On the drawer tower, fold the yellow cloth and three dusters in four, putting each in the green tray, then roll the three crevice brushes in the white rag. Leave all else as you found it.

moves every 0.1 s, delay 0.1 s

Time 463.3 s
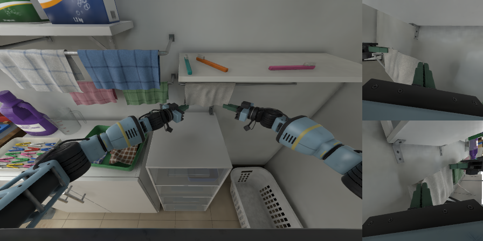C543 R554600384423514562437500422002e617578277 L506602384569514571429500570002e413585291 E500543

hold
hold
hold
hold
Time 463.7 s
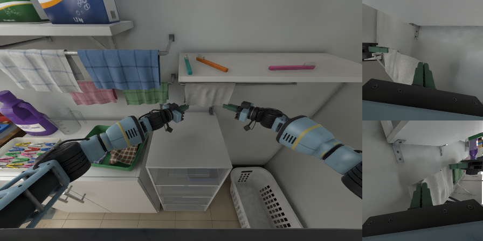C543 R554600384423514562437500422002e617578276 L506602384569514571429500570002e413585291 E500543

hold
hold
L500500499499500499500
R499500497498500501500 L498499497498500498500
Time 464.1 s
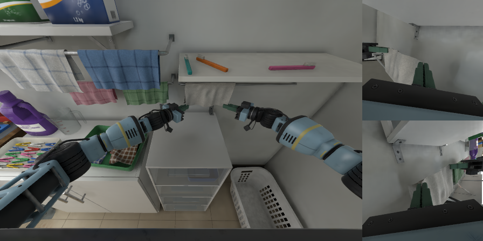C543 R554600384423514562437500422002e617578276 L506602384569514571429500570002e413585291 E500543

R497500494495501502500 L497498494496499497500
R496499490493501504500 L495497490494499496500
R495499488492501505500 L494496487492499495500
R494499486491501506500 L493496485490500493500
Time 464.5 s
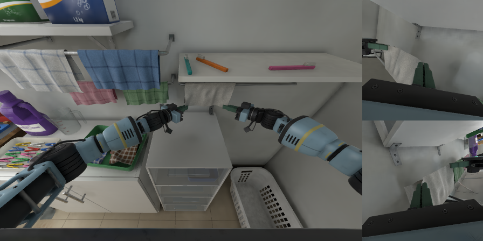C543 R552600381423515562436492424002e619577275 L504601381569516571428509569002e410585290 E500543

R494499485490502507500 L493496484490500493500
R494500483489502507500 L493497482490499493500e483497495
R494499483489501507500 L494498482490499493500
R494499483489501507500 L494498483490499492500
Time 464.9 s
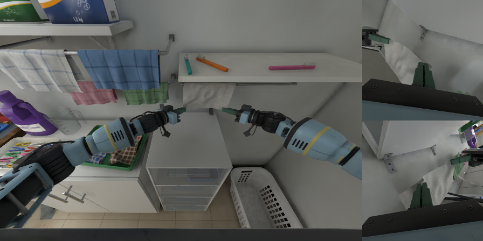C543 R550600374423518562436474428002e623574272 L501600373570519569429526565002e403584288 E500543

R494500483489501507500 L494499483490499492500
R494500483489501507500 L493500482489499493500
R494500482490501507500 L493500482489499493500
R494501481490501506500 L493500481490500493500
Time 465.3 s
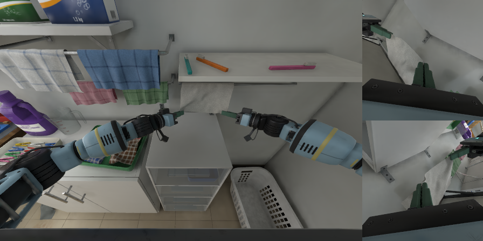C543 R547599366423520560438456435002e627570269 L498599365571521567432544559002e397585285 E500543

R494501481489501506500 L494501481490500492500
R494500481489502507500 L493501481490499492500
R494502480489502507500 L494502481489499493500
R495502480489501507500 L494502481489499493500
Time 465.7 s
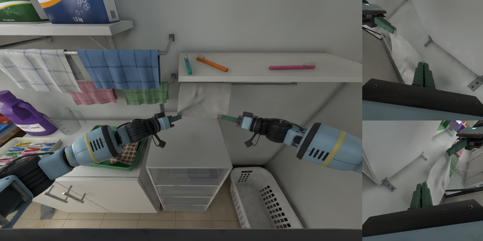C543 R545600358422522559441441445002e630567265 L496600357573523564437560550002e392587280 E500543

R496501481489501507500 L496501480490499493500
R497502481489501507500 L496502480490499493500
R497502481490501507500 L497501481490500492500
R498503481490501507500 L498503481489500492500
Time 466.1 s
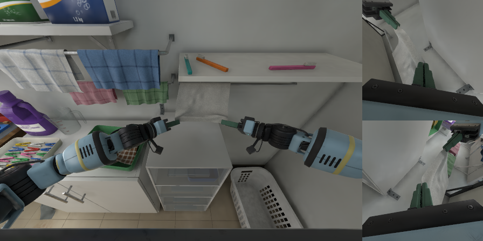C543 R544600350421524557447427457002e633565261 L494600349574525562443573539002e388589275 E500543

R498503480489501507500 L499504480489499493500
R498504480489502507500 L498504481490499493500e494506488
R498504480489502507500 L498505481490499493500e493506488
R498505480489501507500 L499505480490499492500e494507488
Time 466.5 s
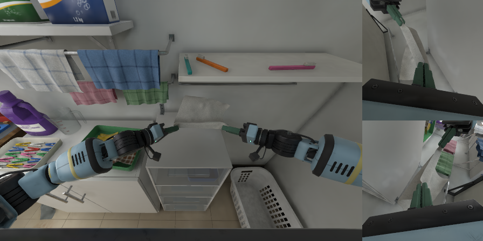C543 R543602341420525555454416471002e635564257 L493602341577526559452584526002e385592270 E500543

R499506481489501507500 L499506480490499493500e495509487
R500506480490501507500 L499506480490499493500
R500507479490501506500 L500507479489499493500
R500509478490502506500 L500509478490499493500
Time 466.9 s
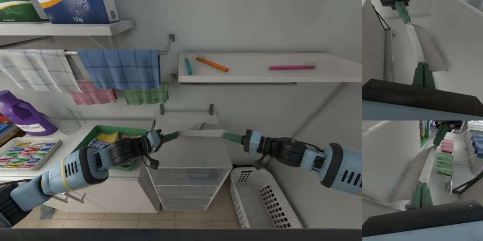C543 R542604332419525552463408486002e637564252 L493604332579526556461591512002e382596264 E500543

R500510478490502506500 L500510478491499493500
R500511479491501506500 L500511479491499493500
R500511480492501506500 L500511480492499494500
R500510484494501504500 L500510484494500496500
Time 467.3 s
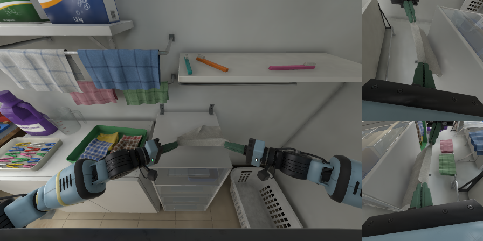C543 R542608323417525551471404500002e639565246 L493608322581526553471596498002e381601257 E500543

R500508488495500503500 L500508488496500497500
R500504494 L500505494497500498500
R500501498 L500502498
hold
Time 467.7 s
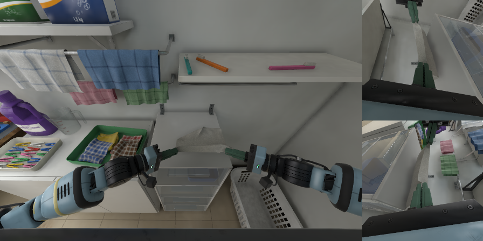C543 R542611319417525549474404506002e640566243 L493611318582525552475596493002e381603252 E500543

hold
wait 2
R500497503499501501500 L499495503
R500492505 L499490505499499499500
R500488508498501501500 L499484508498499499500
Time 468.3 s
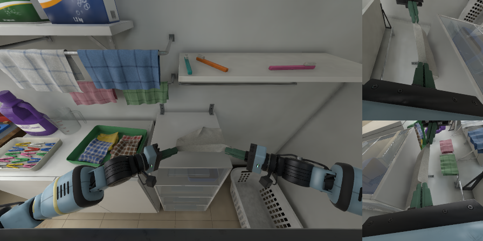C543 R542610320417525550475403507002e640566243 L493610319582525552475596493002e381603253 E500543

R500485511497501502500 L500480511497500499500
R500483513497501502500 L499478513497500498500e498484518
R500482515497500502500 L499478515497500498500
R499482516497500502500 L499478517498500498500
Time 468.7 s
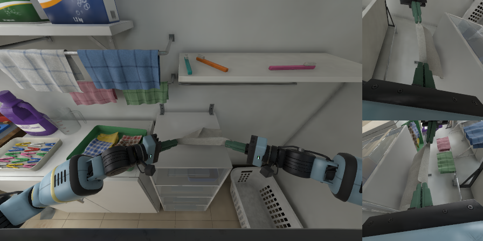C543 R542604324417525550477403510002e640562246 L492602324582525551477597489002e380599258 E500543

R499483517 L499479518
R499483518 L499479518
R499483519 L499479519
R498484519 L499481520
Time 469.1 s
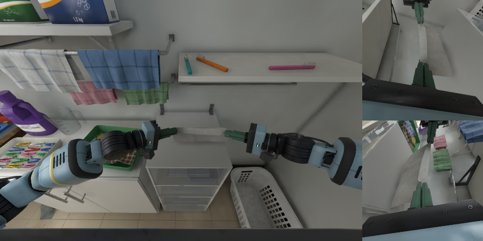C543 R541596332416525549478403512002e638557252 L492593331582525551478597487002e380592265 E500543

R498485520e494484516 L498482521
R499484521e493482517 L498482522500499500500
R499485521e493484515 L499484522
R499487521e492487515 L499486522
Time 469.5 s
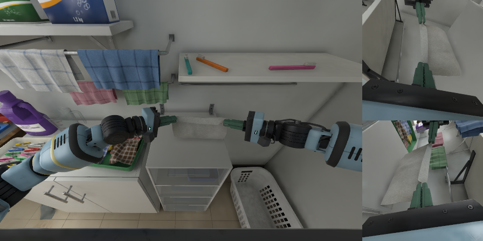C543 R541589340416525549478403512002e636550259 L492585340582525551478597487002e382586272 E500543

R499487520e492487514 L498486520
R499491516e493489512 L498491516
R499493512e495492508 L499493512
R500496507e498496503 L500495507
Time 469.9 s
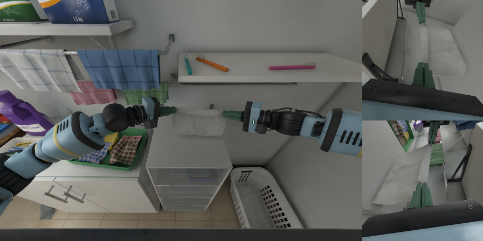C543 R540585348416525549478403513002e632545265 L491580348582526551478597487002e383581277 E500543

Re499498501
hold
hold
hold
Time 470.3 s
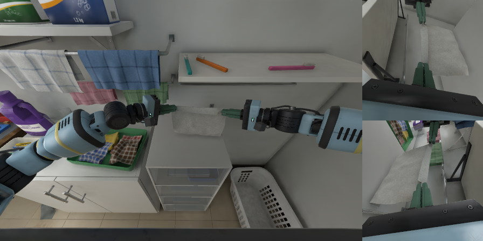C543 R540585350416525549478403512002e631544266 L491580350582525551478597487002e384580278 E500543

hold
hold
hold
hold
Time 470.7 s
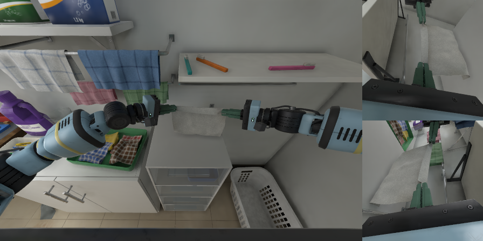C543 R540585350416525549478403513002e631544266 L491580349582525551478597487002e384580278 E500543

hold
hold
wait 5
R501502497 L500504497
R502505494 L500508493
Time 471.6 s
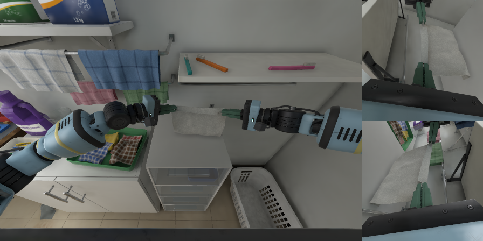C543 R540585350416525549478403513002e631544266 L491580349582525551478597487002e384580278 E500543

R503508490 L501512489500500499500
R503509487 L501514487
R503512486 L501516485
R502513485 L501517484
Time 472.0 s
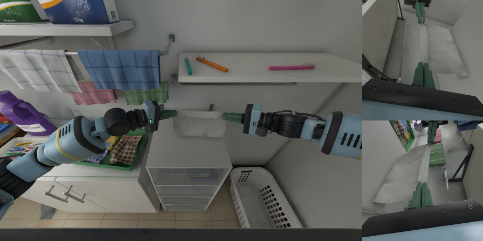C543 R541588346417525549478403513002e633546263 L492585345582525551479597487002e383584275 E500543

R502514484 L501518483
R501514483 L500518483
R501515483 L500517483
R500516483 L500518483
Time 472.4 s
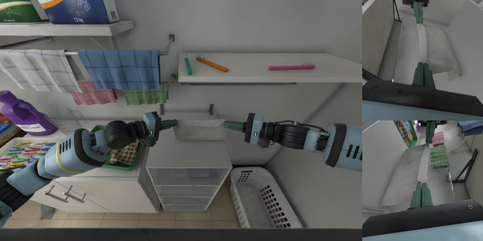C543 R542593339417525549478403513002e636551259 L492592338582525551479597487002e382590269 E500543

R500517484 L500518483
R500517483 L500518483
R501517483 L500517483
R500517483 L500518483499501500500e496507488
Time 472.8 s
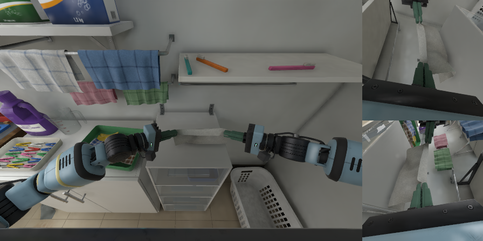C543 R542600332416525549478403512002e638556254 L492599331582524551479597487002e382596263 E500543

R500516483 L500518483e496507488
R500516483 L499518483500500500500e498510485
R500516483 L500517483
R500516483 L500517483
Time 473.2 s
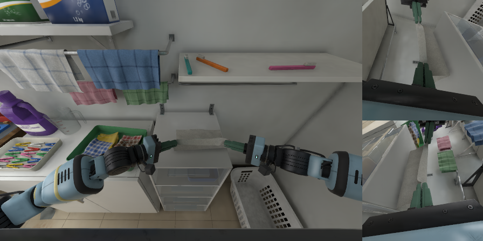C543 R542607324417525549478403513002e639561249 L492607323583525551479597487002e380600257 E500543

R501516483 L500518483
R501517484 L500518484
R500518484 L500519484
R500518484 L500519485
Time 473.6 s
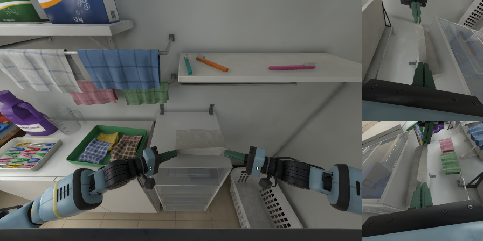C543 R542614317416525549479403512002e640566244 L492614316582524551479597487002e380604249 E500543

R500519486 L500520486
R500520488 L500520487
R500520490 L500520489
R500519491 L500519491
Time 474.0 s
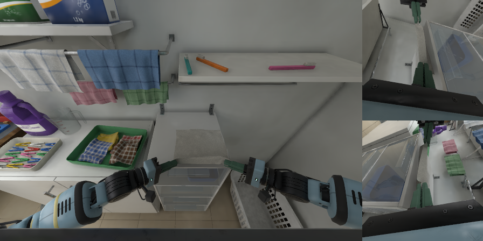C543 R542622311416525549479403512002e639570241 L492622310582524551479597487002e381608242 E500543

R500515493 L499517494
R500512495 L499512496
L500506498
hold
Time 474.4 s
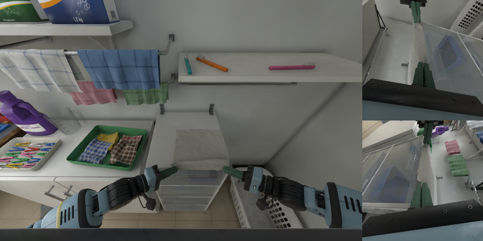C543 R542629308416525549479403512002e639574240 L492629307583524551479597487002e382610238 E500543

R501500500
hold
R500500500500500500516
hold
hold
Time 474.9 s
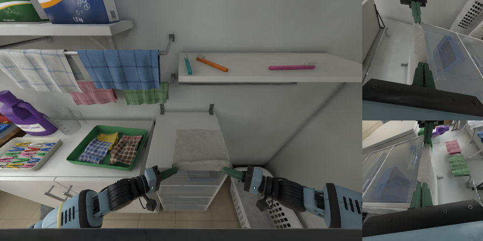C543 R542630307416525549479403512005e639574240 L493630307582524551479597487002e382610238 E500543

hold
hold
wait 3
R506500496
R514498492
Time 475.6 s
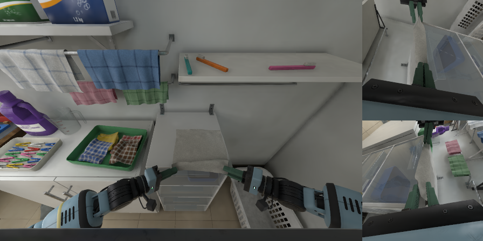C543 R542629307416525549479403512018e639574240 L492630307582524551479597487002e382610238 E500543

R521494489
R525489488500500500504
R526482489
R522477493500500499503
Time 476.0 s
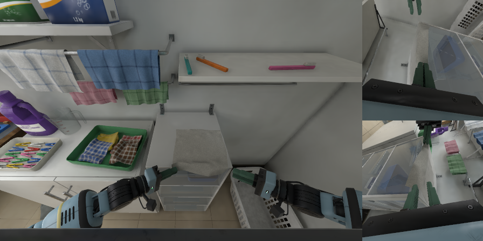C543 R552626303417525549479403513022e642566235 L492630307582524551479597487002e382610238 E500543

R511480503502501495500
R500487513504502490500
R492492525505502488500
R488494531505502487505
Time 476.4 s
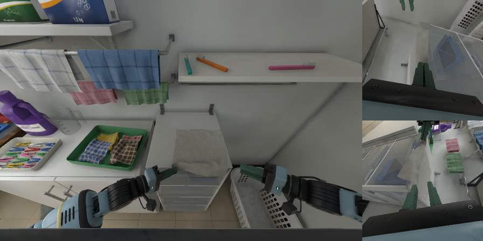C543 R555619306420531552469405509025e644558231 L492630307582524551479597487002e382610238 E500543

R488493532506502487500
R489492528505502487500
R490491524504501487500
R491490520504500487500e496497520
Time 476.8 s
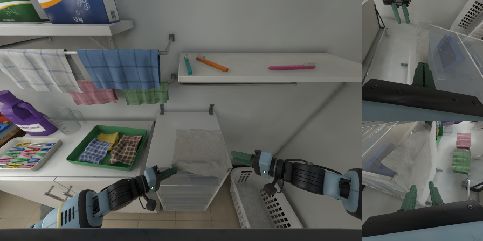C543 R550616318428541557452412503030e642562239 L492630307582524551479597487002e382610238 E500543

R492490516503499487500e496497517
R493488513503499486500
R494487510503499486500
R495488508503499487500
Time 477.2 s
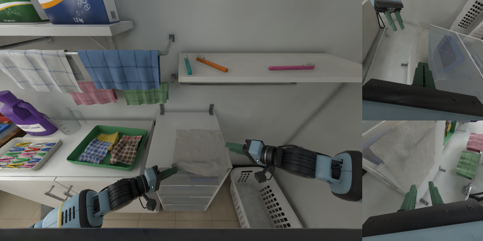C543 R547611325437552558435424498030e640560247 L492630307582524551479597487002e382610238 E500543

R495487506502498487500
R496487503502497487500
R497487502502497486500
R498488501501497486500
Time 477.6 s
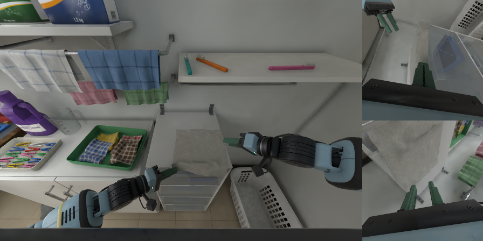C543 R545606327446561558422438492030e638558253 L492630307582524551479597487002e382610238 E500543

R498487502501497487500
R498487501502497487500
R499487500502496487500e493488514
R500487500501496487500
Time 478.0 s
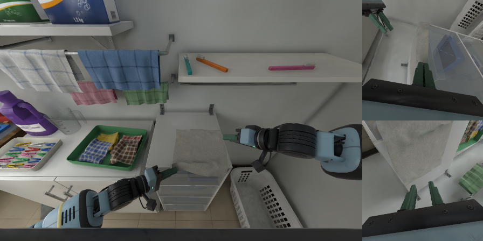C543 R544601327456569558412455487030e636555259 L492630307582524551479597487002e382610238 E500543

R502487498501496487500
R503488496501497487500
R504488494501497486500
R505488493501496486500
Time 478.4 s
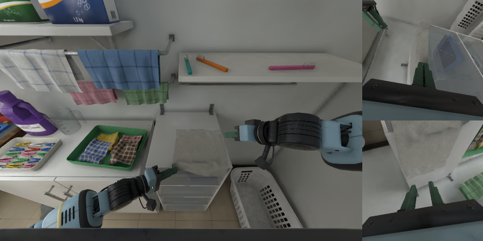C543 R545595326468575557405474481030e634549263 L492630307582524551479597487002e382610238 E500543

R506487494501496487500
R505486494501496487500
R503485496501497488500
R501483498500499490500
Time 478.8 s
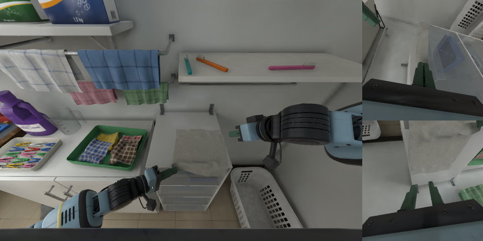C543 R547589324479580557403493475030e632545266 L492630307582524551479597487002e382610238 E500543

R496479500500501494500
R491475501501503498503e489483513
R485472503501504500500e485480516
R480469504501504500500e480479520
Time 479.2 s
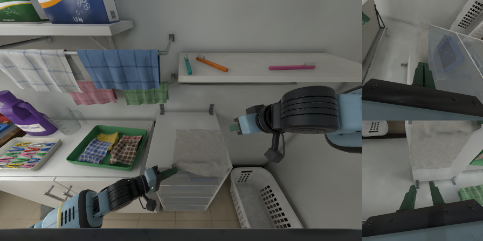C543 R545580323486580558403500477033e628539271 L492630307582524551479597487002e382610238 E500543

R476466505501503500500e477478521
R475466505500503501500e474477520
R474464505501504501500
R473464506501504500503
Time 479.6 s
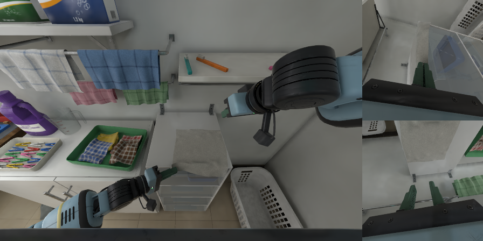C543 R535565325489580559402500482033e618529279 L492630307582524551479597487002e382610238 E500543

R474464506501503500500
R476467507501503500500
R478465507500503500500
R479463508499503500500e474476505
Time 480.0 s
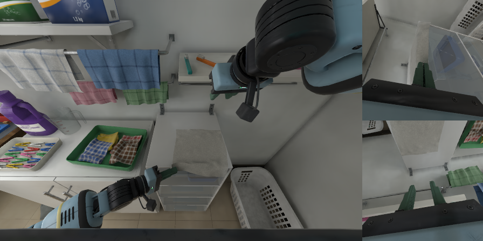C543 R524550328492579561401500487036e606520286 L492629307582524551479597487002e382610238 E500543

R479464509499503500500
R479466510499503500500
R480474513498503500500
R481480515
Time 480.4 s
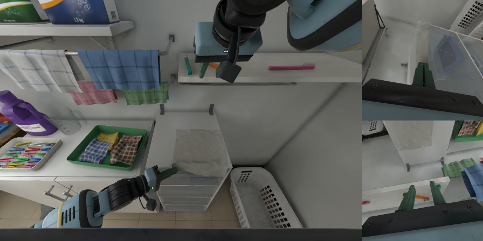C543 R515535333495580559400500492036e593511288 L492630307582524551479597487002e382610238 E500543

R482489520500501500500 L500500500
R483494525
R485497530
R487498532e480501506
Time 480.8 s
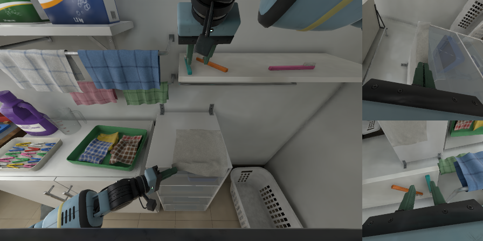C543 R507531342496581559400500493036e582508291 L492630307582524551479597487002e382610238 E500543

R489499528e483500504
R493500521
R496500511
R499500504
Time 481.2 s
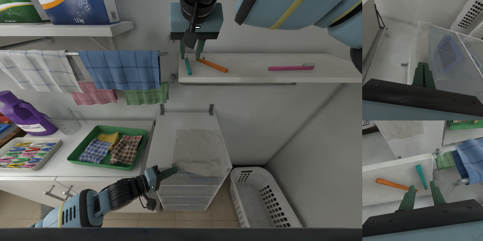C543 R503531353496581559400500493036e574509293 L492630307582524551479597487002e382610239 E500543

hold
hold
R500503503
R500507506500500500497
R500512509
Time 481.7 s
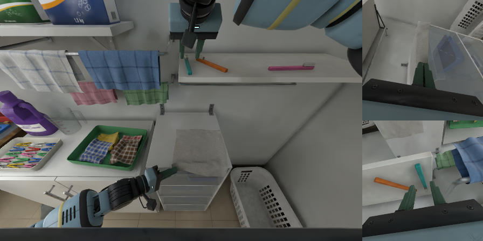C543 R503531353496581559400500493036e574509294 L492630307582524551479597487002e382610239 E500543

R500514511
R500514512
R500514512
R499512510
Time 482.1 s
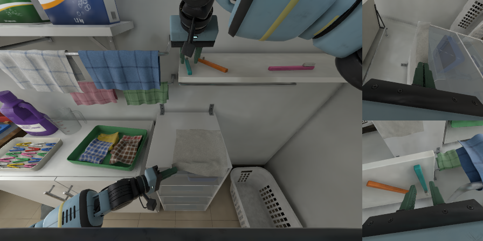C543 R503537358496581559400500493033e573513296 L492630307582524551479597487002e382610238 E500543

R500508507
R500504504
R500502501499500500500
R500500500
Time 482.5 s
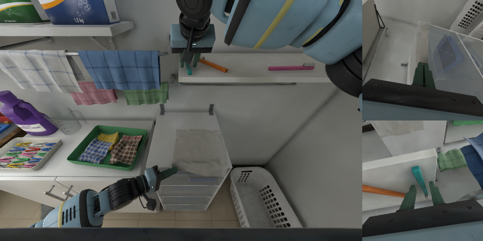C543 R503540361496581559400500493033e573515297 L492630307582524551479597487002e382610238 E500543

hold
R500500500500500500487
R500501500
R500502500500500500471
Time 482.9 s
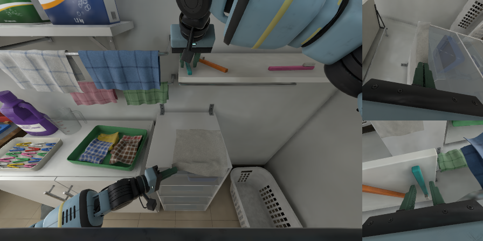C543 R503540361496581558400500493029e572515297 L492630307582524551479597487002e382610238 E500543

hold
hold
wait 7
R500493498500499500500
R500485495501498500500
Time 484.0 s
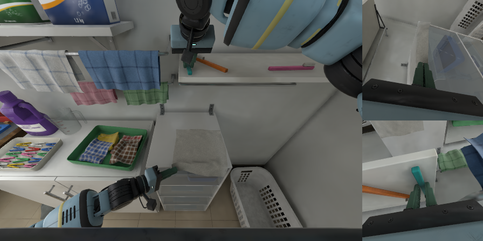C543 R503541361496581558400500493013e572515297 L492630307582524551479597487002e382610239 E500543

R501479491501496501500
R501481488500493500500
R501485487500490500500e512494495
R501490485500487500500e517497495
